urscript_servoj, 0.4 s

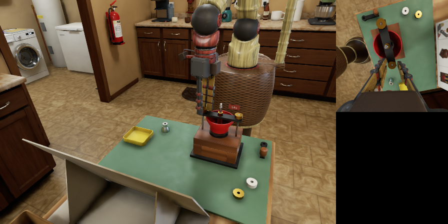R joints 7 17 26 86 0 51 -83, 626 -71 1030, 0 0 -100, 97 -24 0, 35. Torso joints 254. Camera 1267 78 1399, -79 -35 -51, -38 93 -5
servoj([0.1216, 0.2934, 0.4485, 1.5026, 0.0041, 0.8956, -1.4514])
rq_move(188)
set_torso([0.254])

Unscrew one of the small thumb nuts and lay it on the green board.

servoj([0.1223, 0.2909, 0.4502, 1.5025, 0.0056, 0.8948, -0.5261])
